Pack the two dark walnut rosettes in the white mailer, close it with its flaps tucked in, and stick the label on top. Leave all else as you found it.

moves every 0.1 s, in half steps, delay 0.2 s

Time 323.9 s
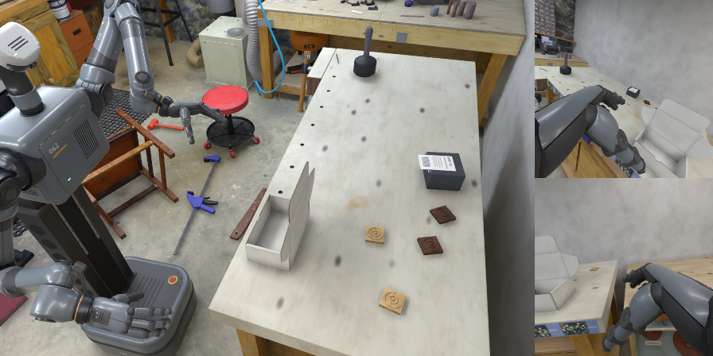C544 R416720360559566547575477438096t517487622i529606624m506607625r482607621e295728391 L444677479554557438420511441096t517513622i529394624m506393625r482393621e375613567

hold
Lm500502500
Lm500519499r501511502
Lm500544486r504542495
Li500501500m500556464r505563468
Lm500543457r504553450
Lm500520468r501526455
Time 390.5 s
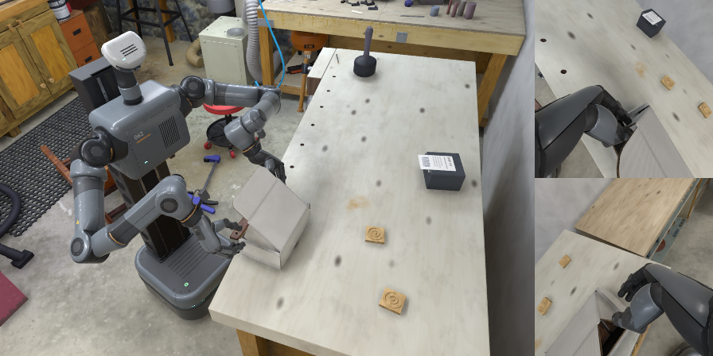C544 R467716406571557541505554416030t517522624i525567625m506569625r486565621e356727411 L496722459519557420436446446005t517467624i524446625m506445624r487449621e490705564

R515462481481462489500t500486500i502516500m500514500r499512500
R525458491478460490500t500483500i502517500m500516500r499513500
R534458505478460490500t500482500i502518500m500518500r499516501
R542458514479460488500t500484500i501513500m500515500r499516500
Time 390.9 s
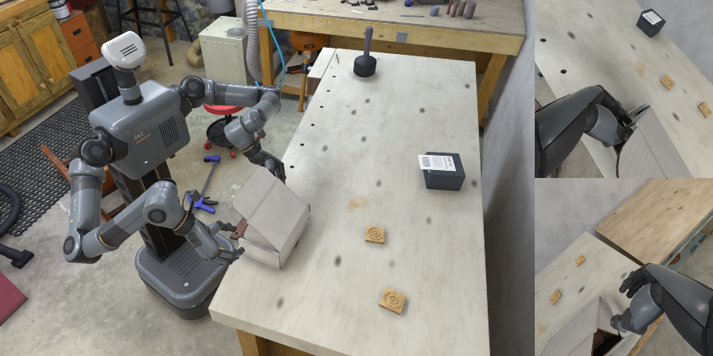C544 R468707400562559552531542415055t517511624i527583625m506583625r484580621e355721408 L496722458519557420436446446005t517466624i524446625m506445624r487449621e490705564

R550460525479460488500i501509500r499513499
R557460534479460488500 Lr500499500
R559462542479462488500t500499500
R560466549477462487500m500501500r500501500
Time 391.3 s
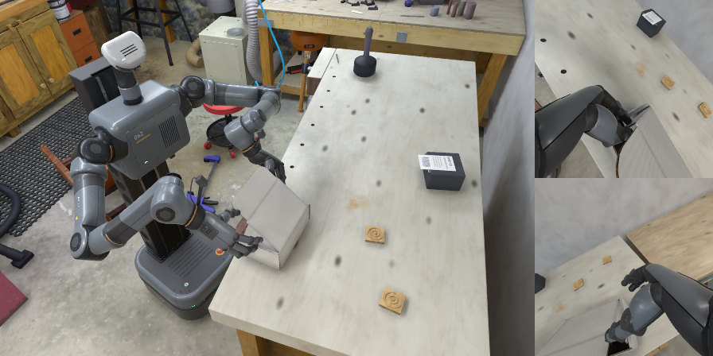C544 R476699404551563559557527422085t517496624i528597625m506597625r483596621e362717407 L496722458519557420436446446005t517466624i524446625m506445624r487449621e490705564

R558470553477460487500 Lt503484495r500502499
R555476553479462488500
R550484558479462488500
R543490558476462489500
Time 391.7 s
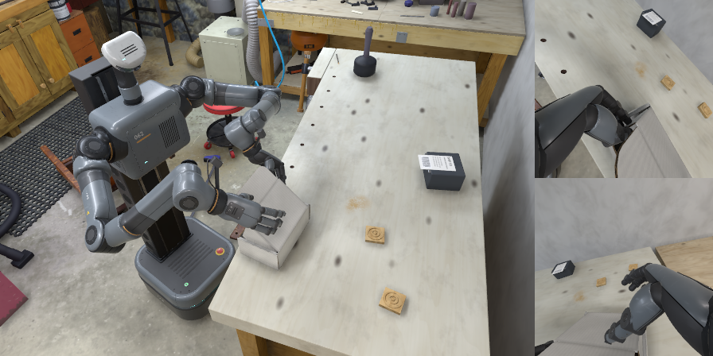C544 R490692417537570561582507443086t517495624i528598625m506598625r483598621e378710409 L496722459519557420436446446005t517466624i524446625m506445624r487449621e490705564

R533498557476462489500
R524508552479464488500
R512516541483468490500
R500518530488476493500
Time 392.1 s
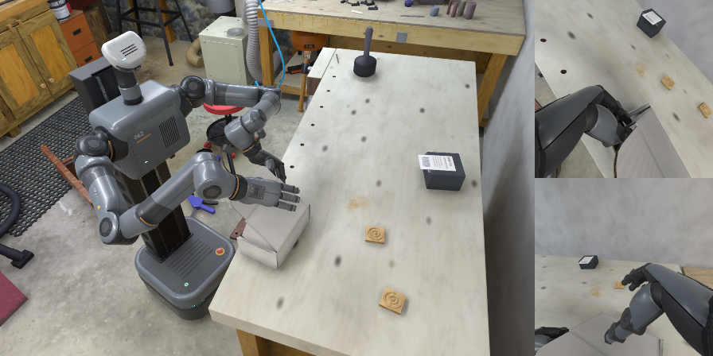C544 R497691429525578557595492469086t517495624i528598625m506598625r483598621e386707413 L496722459519557420436446446004t517466624i524446625m506445624r487449621e490705564

R496512516493486496500
hold
hold
hold
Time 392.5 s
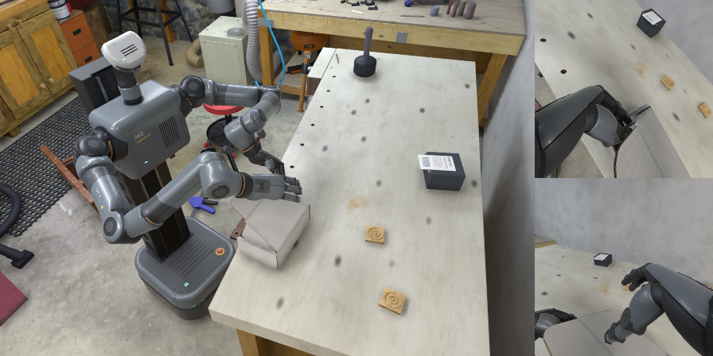C544 R497694433521581555597487482086t517495624i528598625m506598625r483598621e387708413 L496722459519557420436446446004t517466624i524446625m506445624r487449621e490705564

R486512508497510501500 Lt503478492i499510496m500506497
R472522517493518501500 Lt502480493i499509496
R467526518493520501500 L497500501t501494498i500503499m500502499r500501500
R468522517495518502500 L496500503t500502500i500499500m500499500r500499500
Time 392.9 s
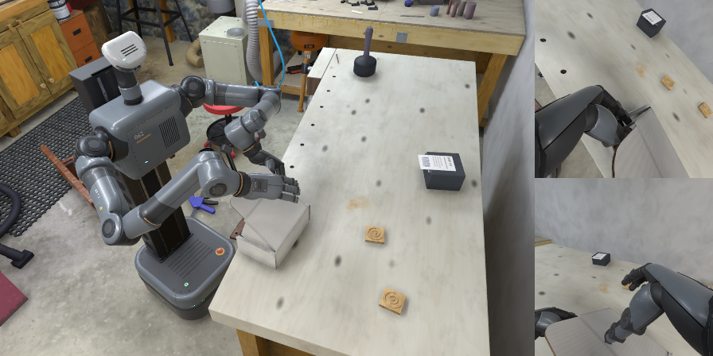C544 R494696435524582551596487475086t517495624i528598625m506598625r483598621e383711412 L496722459519557420436446446003t517464624i524446625m506445624r487449621e490705564

R483514511496510503500 L495496504t500504501i500498501m500497501r500498500
R495504504 L492492510t500501500i500499500m500498500r500499500
R502500501500500500500 L488488514t500501500i500498500m500498500r500499500
R500500500 L485484519t500504500i500496500m500496500r500496500
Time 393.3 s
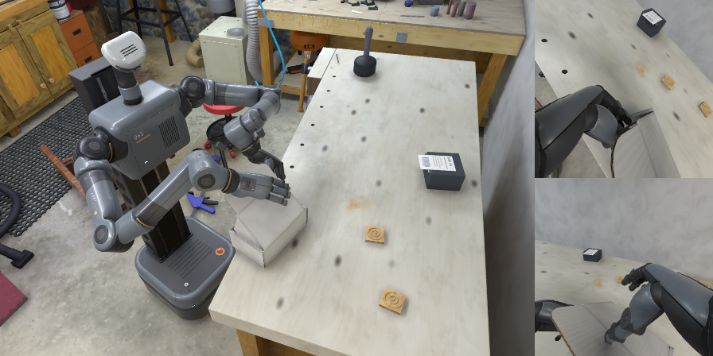C544 R490699437528584546594487467086t517495624i528598625m506598625r483598621e378714411 L495721460518557420436445446007t517467624i524444626m506443624r487446621e490704565

L488482530t500509500i501488500m500492500r499487500
R497500501 L494482540t500509499i501488499m500490499r499488500
R494508506498500499500 L508480552t500505499i501490499m500489499r499492499
R488516509497500498500t500500499 L520480555500504500500t500497500i500499500m500499501r500498500
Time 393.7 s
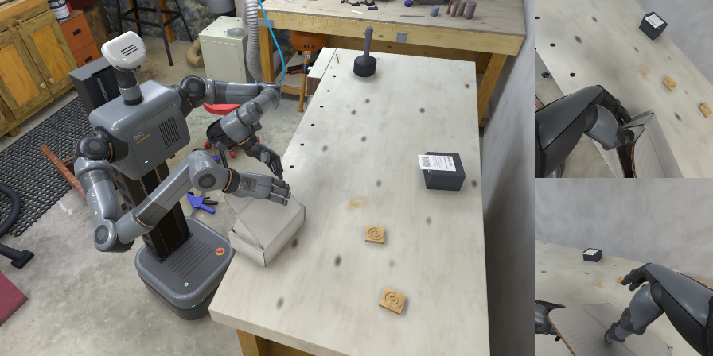C544 R490700437528584547594487467086t517496624i528598625m506598625r483598621e378714411 L492718465518557420436445447018t517472624i525438625m506438624r486439621e490703568

R485522510497500498500 L539482537501520498500t500496500i500502500m500502501
R486524508497500498500 L557482513500538496500
R489524508 L571486482500546496500m500502500e488504530
R489526508497500501500t500498500 L579490457501546494500
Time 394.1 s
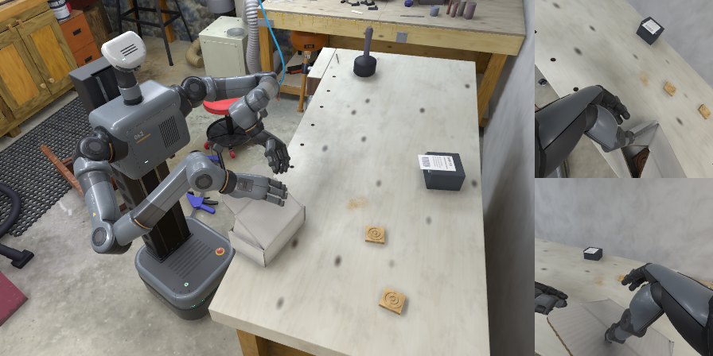C544 R488703438529584545593485468085t517497623i528598625m506598625r483598621e376717411 L498714474510557418430446454022t517472624i525434625m506434625r486435621e487699582

R490528506496500500500 L576498433499546493500
R488528505t499498500e479510497 L570506420498544495500
R487526507498500499500 L560512412498540495500
R487526507496502500500 L550516409498538495500
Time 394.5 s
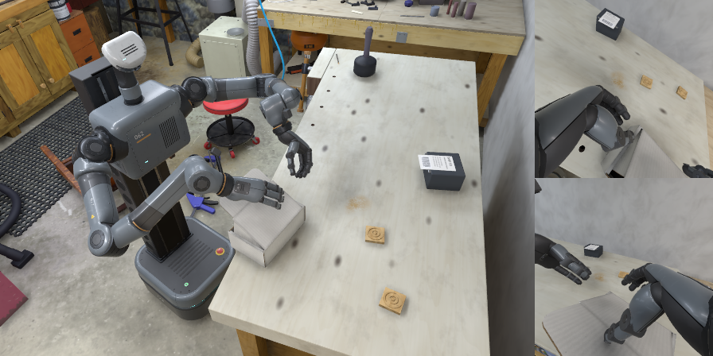C544 R485709440530586543593484468086t518496623i528598625m506598625r483598621e371720411 L516713461481557420415450484021t517472623i525435625m506435625r486435621e488702578

R490528506t498499500 L539526405500538496500
R493528505497500501500 L531532403500540496500
R494528503 L518542402499542493500
R494528503498500503500 L501550407499542493500
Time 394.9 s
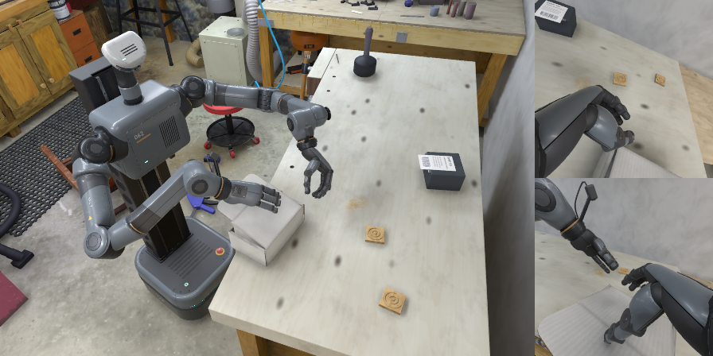C544 R483715442530587540593483467086t518495624i528598625m506598625r483598621e368723411 L524718441460558429413452510021t517472623i525435625m506435625r486435621e490706557

R493526505498500503500t498500500 L482560417498544495500
R494524503497500501500 L467564431498542495500
R496524503497500501500 L462558454500532496500
R496524503498500503500 L462544474502522497500
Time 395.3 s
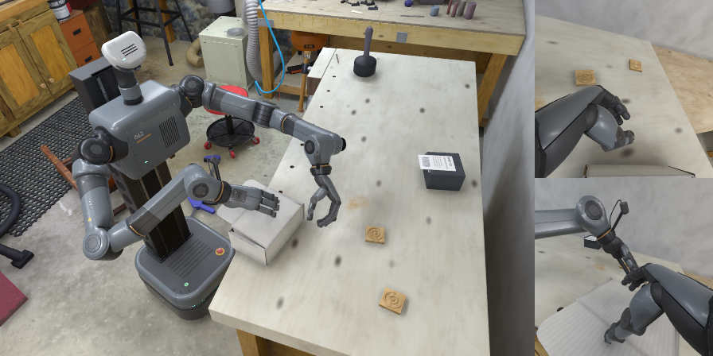C544 R482720442528588539593485467086t517496624i528598625m506598625r483598621e367725412 L523728426443559443418456536021t517472623i525435625m506435625r486435621e487707541

R496524503498500503500 L463534489501512498500
R498522503 L467526498
R496518503496500491500t499499499 L479514500
R494520503493500480500 L493506501
